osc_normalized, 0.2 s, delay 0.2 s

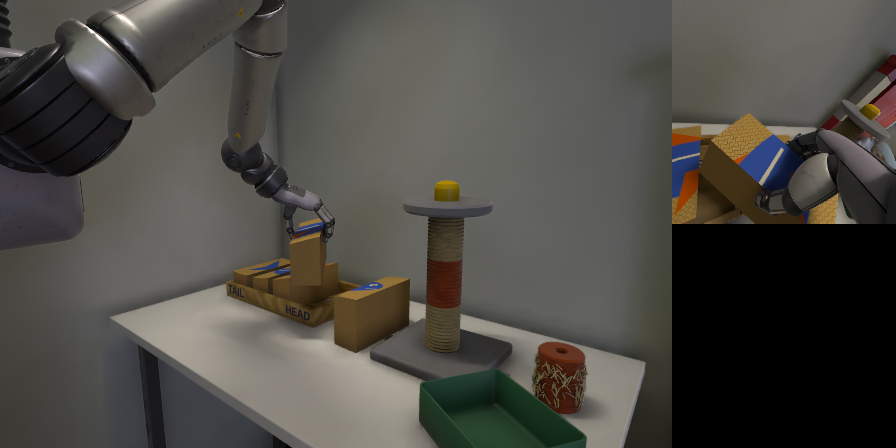R 501 -90 930, 28 13 -95, 59 -81 6, 50, tips 13 9 105, 18 72 106, 3 72 106, -11 71 102. Base. Camera -92 -625 1090, 77 61 -17, 62 -79 -1

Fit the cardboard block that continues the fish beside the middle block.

[0.121, 0.003, -0.052, 0.010, -0.012, -0.222, 0.15, 0.000, 0.013, -0.006, 0.000, -0.007, -0.006, 0.000, 0.000, 0.000, 0.000, 0.000, 0.000, 0.000, 0.000, 0.000]
